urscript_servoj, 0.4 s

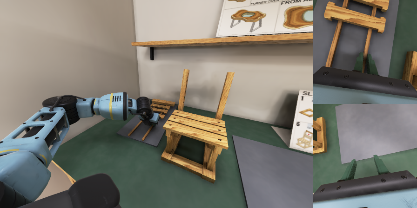R joints 104 57 -50 139 -108 96 57, 456 -214 150, 55 16 -82, 27 -96 -1, 52. L joints 125 71 -100 104 -117 67 61, 584 449 26, 48 18 -86, 36 -93 0, 12. Torso joints 343. Base. Head 43 26. Camera 202 63 435, 66 61 -44, 68 -73 0
servoj([1.8149, 0.9998, -0.8734, 2.4284, -1.8848, 1.6736, 1.0001]) # right
rq_move(135) # right
servoj([2.1877, 1.2307, -1.7415, 1.8185, -2.0389, 1.1689, 1.0711]) # left
rq_move(228) # left
set_torso([0.343])
set_base([0.000, 0.000, 0.0000])
set_head([0.7514, 0.4552])

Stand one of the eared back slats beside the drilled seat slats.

servoj([1.8146, 1.0011, -0.8726, 2.4297, -1.8841, 1.6731, 1.0003]) # right
servoj([2.1824, 1.2840, -1.7330, 1.9342, -2.0701, 1.2046, 1.1295]) # left
rq_move(255) # left
set_head([0.7495, 0.4548])
